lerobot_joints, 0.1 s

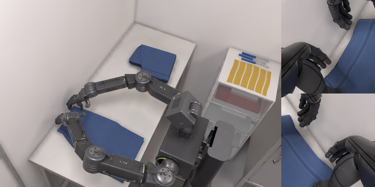R joints 89 18 -94 60 75 -52 28, 697 -60 874, 0 0 -100, 94 34 0, 50, tips 13 8 105, 18 70 105, 3 70 105, -11 72 102, -23 73 91. L joints 98 17 -112 62 86 -43 33, 691 57 869, 0 0 -100, -94 34 0, 49, tips 12 -9 104, 18 -71 105, 3 -70 105, -11 -71 103, -23 -73 92. Torso joints 619. Base. Camera 55 753 2268, 19 -61 -77, -91 -40 9
{"right_j1.pos": 89.2, "right_j2.pos": 18.2, "right_j3.pos": -94.2, "right_j4.pos": 60.2, "right_j5.pos": 74.7, "right_j6.pos": -51.6, "right_j7.pos": 28.4, "right_grip.pos": 62, "right_thumb_x.pos": 12.9, "right_thumb_y.pos": 8.1, "right_thumb_z.pos": 104.6, "right_index_x.pos": 17.6, "right_index_y.pos": 70.5, "right_index_z.pos": 105.4, "right_middle_x.pos": 3.3, "right_middle_y.pos": 70.4, "right_middle_z.pos": 105.1, "right_ring_x.pos": -10.5, "right_ring_y.pos": 71.5, "right_ring_z.pos": 102.4, "right_little_x.pos": -23.0, "right_little_y.pos": 73.3, "right_little_z.pos": 91.3, "left_j1.pos": 97.7, "left_j2.pos": 16.8, "left_j3.pos": -111.9, "left_j4.pos": 62.5, "left_j5.pos": 86.2, "left_j6.pos": -42.9, "left_j7.pos": 32.7, "left_grip.pos": 61, "left_thumb_x.pos": 12.3, "left_thumb_y.pos": -8.5, "left_thumb_z.pos": 104.2, "left_index_x.pos": 17.5, "left_index_y.pos": -70.7, "left_index_z.pos": 105.4, "left_middle_x.pos": 3.4, "left_middle_y.pos": -70.4, "left_middle_z.pos": 105.0, "left_ring_x.pos": -10.6, "left_ring_y.pos": -71.1, "left_ring_z.pos": 102.6, "left_little_x.pos": -23.2, "left_little_y.pos": -72.8, "left_little_z.pos": 91.7, "t1.pos": 619.5, "forward.pos": 0.0, "left.pos": 0.0, "turn_left.pos": 0.0}

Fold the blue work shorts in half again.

{"right_j1.pos": 88.4, "right_j2.pos": 18.2, "right_j3.pos": -94.4, "right_j4.pos": 60.3, "right_j5.pos": 74.0, "right_j6.pos": -50.9, "right_j7.pos": 28.8, "right_grip.pos": 62, "right_thumb_x.pos": 13.0, "right_thumb_y.pos": 7.3, "right_thumb_z.pos": 104.7, "right_index_x.pos": 17.6, "right_index_y.pos": 70.2, "right_index_z.pos": 105.4, "right_middle_x.pos": 3.3, "right_middle_y.pos": 71.0, "right_middle_z.pos": 105.5, "right_ring_x.pos": -10.5, "right_ring_y.pos": 72.1, "right_ring_z.pos": 102.4, "right_little_x.pos": -23.0, "right_little_y.pos": 73.2, "right_little_z.pos": 91.3, "left_j1.pos": 97.0, "left_j2.pos": 16.7, "left_j3.pos": -112.2, "left_j4.pos": 62.5, "left_j5.pos": 85.4, "left_j6.pos": -42.2, "left_j7.pos": 33.3, "left_grip.pos": 62, "left_thumb_x.pos": 12.4, "left_thumb_y.pos": -8.3, "left_thumb_z.pos": 104.2, "left_index_x.pos": 17.5, "left_index_y.pos": -71.0, "left_index_z.pos": 105.4, "left_middle_x.pos": 3.4, "left_middle_y.pos": -70.1, "left_middle_z.pos": 105.1, "left_ring_x.pos": -10.6, "left_ring_y.pos": -71.3, "left_ring_z.pos": 102.6, "left_little_x.pos": -23.1, "left_little_y.pos": -73.1, "left_little_z.pos": 91.9, "t1.pos": 619.4, "forward.pos": 0.1, "left.pos": 0.0, "turn_left.pos": 0.0}
